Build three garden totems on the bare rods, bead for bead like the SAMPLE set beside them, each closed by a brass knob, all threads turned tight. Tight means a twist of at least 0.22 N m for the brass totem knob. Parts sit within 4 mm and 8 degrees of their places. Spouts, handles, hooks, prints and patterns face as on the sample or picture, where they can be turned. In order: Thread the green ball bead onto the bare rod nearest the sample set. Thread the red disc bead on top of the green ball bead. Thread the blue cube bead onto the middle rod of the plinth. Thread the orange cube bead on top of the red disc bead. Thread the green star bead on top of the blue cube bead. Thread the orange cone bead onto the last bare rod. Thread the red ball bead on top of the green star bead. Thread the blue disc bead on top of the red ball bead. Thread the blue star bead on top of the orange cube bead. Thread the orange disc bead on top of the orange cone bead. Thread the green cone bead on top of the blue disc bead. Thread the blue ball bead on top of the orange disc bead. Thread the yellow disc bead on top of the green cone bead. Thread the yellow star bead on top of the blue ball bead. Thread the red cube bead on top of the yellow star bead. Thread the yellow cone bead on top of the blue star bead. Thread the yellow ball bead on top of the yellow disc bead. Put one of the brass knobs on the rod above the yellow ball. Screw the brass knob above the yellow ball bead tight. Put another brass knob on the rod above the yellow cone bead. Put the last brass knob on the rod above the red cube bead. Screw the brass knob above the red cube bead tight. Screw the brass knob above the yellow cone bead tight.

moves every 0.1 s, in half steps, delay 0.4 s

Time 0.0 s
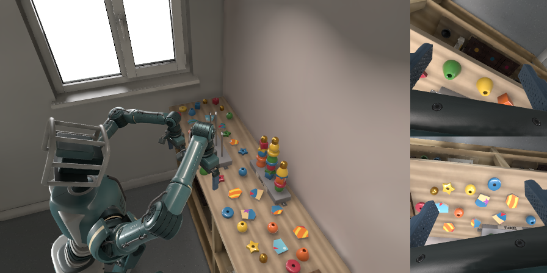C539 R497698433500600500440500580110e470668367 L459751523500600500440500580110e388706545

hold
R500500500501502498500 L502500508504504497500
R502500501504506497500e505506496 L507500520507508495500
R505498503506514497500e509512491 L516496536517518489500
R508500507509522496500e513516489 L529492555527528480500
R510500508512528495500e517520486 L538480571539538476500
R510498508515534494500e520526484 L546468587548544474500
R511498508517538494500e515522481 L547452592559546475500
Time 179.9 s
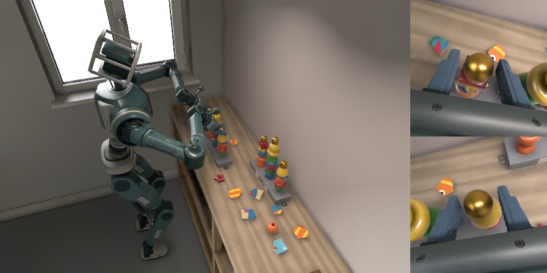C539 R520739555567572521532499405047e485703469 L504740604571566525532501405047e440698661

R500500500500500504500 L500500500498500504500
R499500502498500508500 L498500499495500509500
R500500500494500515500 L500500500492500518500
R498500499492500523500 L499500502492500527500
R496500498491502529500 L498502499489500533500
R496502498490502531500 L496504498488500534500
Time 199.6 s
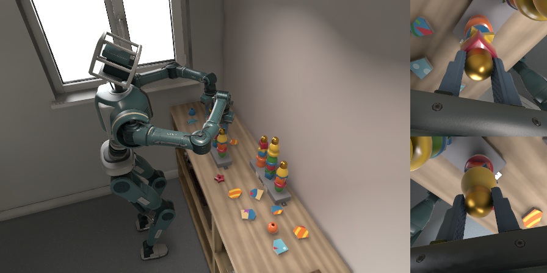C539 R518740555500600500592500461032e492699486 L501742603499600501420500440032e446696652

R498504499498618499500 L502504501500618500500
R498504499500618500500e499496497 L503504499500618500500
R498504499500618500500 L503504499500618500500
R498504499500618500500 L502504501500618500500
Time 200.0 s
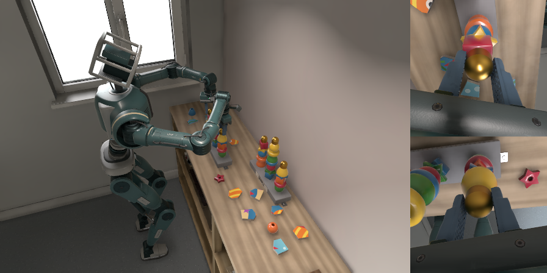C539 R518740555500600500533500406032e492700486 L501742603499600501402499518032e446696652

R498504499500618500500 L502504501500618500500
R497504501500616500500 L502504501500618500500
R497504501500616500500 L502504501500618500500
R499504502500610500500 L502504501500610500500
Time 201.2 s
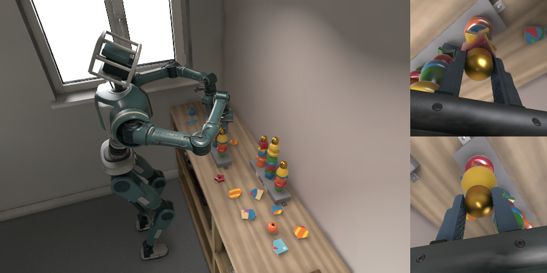C539 R518740555501600499400501506032e492700486 L502742603499600501555500584032e446695652

R500500500500390500500 L500500500500390500500
R500500500500386500500 L500500500500386500500
R500500500500384500500 L500502500500384500500
R500500500500384500500 L500500500500384500500
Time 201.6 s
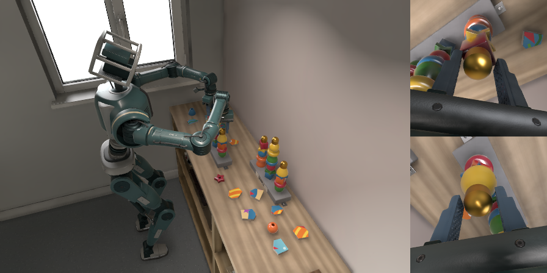C539 R517740555501600499401501488041e492700486 L502742603499600500539500592041e446695652

R500500500500384500500 L500500500500384500500
R500500500500384500500 L500500500500384500500
R500500500500384500500 L500500500500382500500
R500500500500384500500 L500500500500382500500
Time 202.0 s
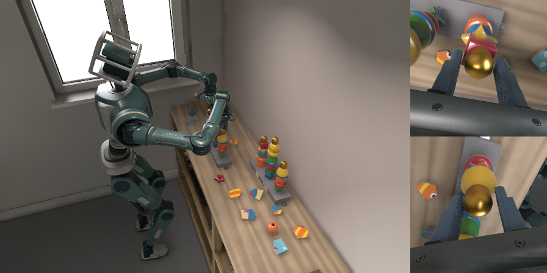C539 R517740555501600500440500420041e492700486 L502742603499600501460499592041e446695652

R500500500500384500500 L500500500500384500500
R500500500500384500500 L500500500500384500500
R500500500500384500500 L500500500500384500500
R500500500500384500500 L500500500500384500500
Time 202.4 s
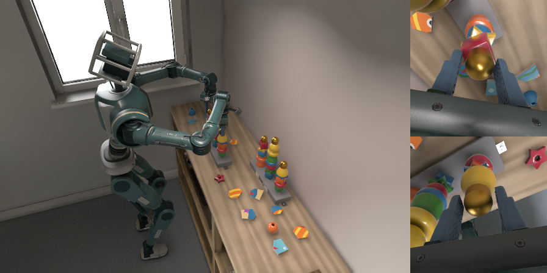C539 R517740555500600500518500402041e492699485 L502742603499600501405499532041e447695652

R500500500500384500500 L500500500500384500500
R500500500500384500500 L500500500500384500500
R500500500500384500500 L500500500500384500500
R500500500500386500500 L500500500500384500500
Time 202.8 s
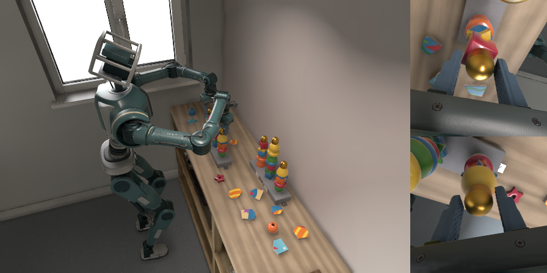C539 R517740555500600500579500439041e492699486 L502742603499600501408499461041e447695652

R500500500500386500500 L500500500500384500500
R500500500500384500500 L500500500501384498500
R500500500500384500500 L500500500501384498500
R500500500500384500500 L500500500500384500500
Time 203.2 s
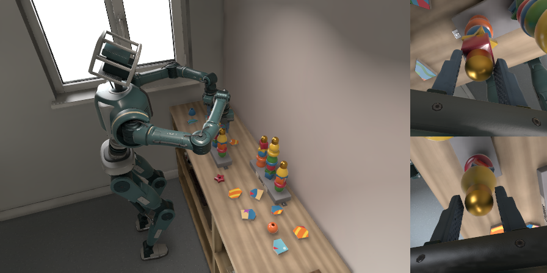C539 R517740555500600499599500517041e492699486 L502742603499600501467500406041e447696652

R500502500500384500500 L500500500500384500500
R500502500500392500486 L500500500500392500486
R501502498500436500500 L500502500500436500500
R500502500500492500500 L500504500500492500500
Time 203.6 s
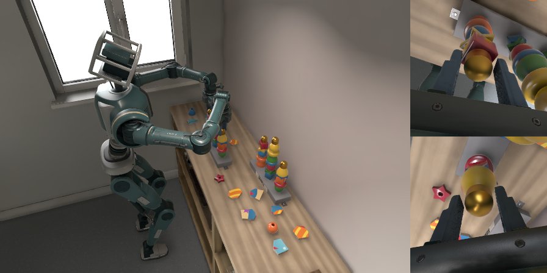C539 R517740555500600499545501589041e492699486 L502742603499600501556501417041e446696652

R500504500500552500500e500496500 L501504498500552500500
R500504500500592500500 L501504498500592500500
R500504500500612500500 L501504498500614500500
R500504500500616500500 L501504498500618500500
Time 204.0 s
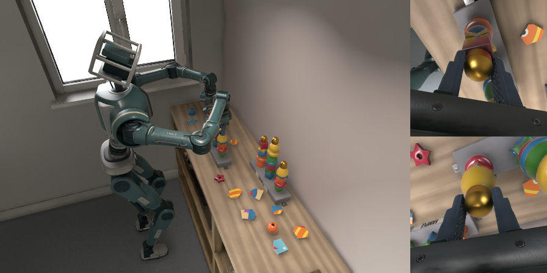C539 R517740555500600499478501598032e492699486 L502742603499600501596501472033e446696652

R501504498500616500500 L501504498500618500500
R501504498500616500500 L500504500500618500500
R501504498500616500500 L500504500500618500500
R501504498500618500500 L500504500500618500500
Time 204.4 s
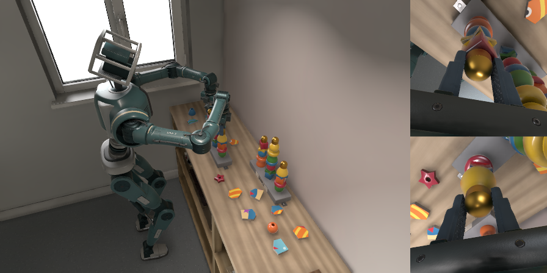C539 R517740555500600499532501595032e492698486 L502742603499600501568501427032e446695652

R501504498500618500500e498500495 L499504502500618500500
R499504497500616500500 L499504502500618500500
R499504497500616500500 L501504503500616500500
R499504497500616500500 L501504503500616500500
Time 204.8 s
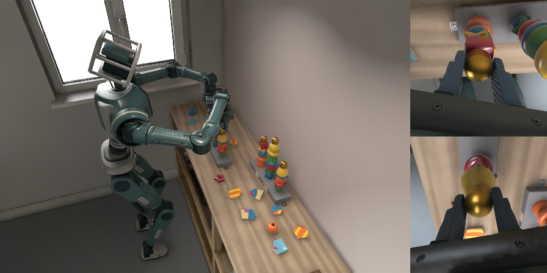C539 R517740555500600499591500541032e492699486 L502742603499600501492501400032e447695652

R499504497500616500500 L501504503500616500500
R498504499500616500500 L501504503500618500500
R498504499500616500500 L503504504500618500500
R498504499500616500500e500496496 L503504504500618500500
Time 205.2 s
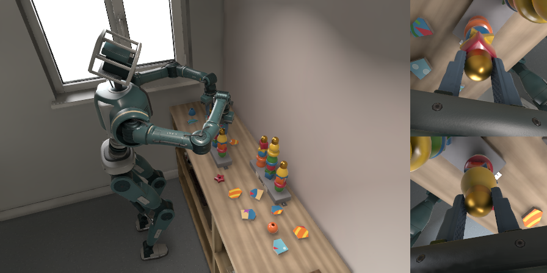C539 R518740555500600499595500470032e492699486 L502742603499600501427500431032e446695652

R498504499500616500500 L503504504500616500500
R498504499500616500500 L503504504500616500500
R498504499500616500500 L505504503500618500500
R502500501500482500500 L502500501500482500500
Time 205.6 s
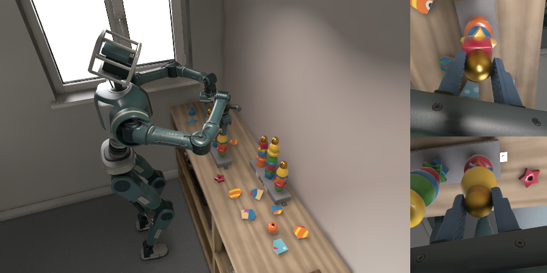C539 R518740555500600500532500405032e492700486 L501742602499600500402499518032e446694652

R502500501
hold
hold
hold
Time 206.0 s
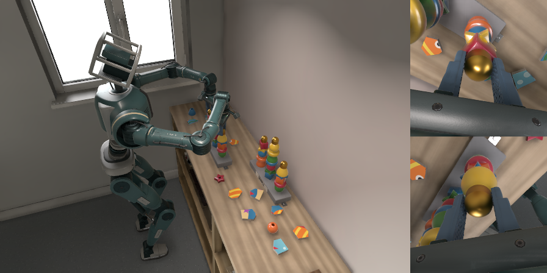C539 R518740555501600500454500411032e492699486 L501742603499600500445499584033e446696652

R502500501500504500500 L501500498500506500500
R502500501500510500500 L501500498500514500500
R502500501500512500500 L500500500500516500500
hold
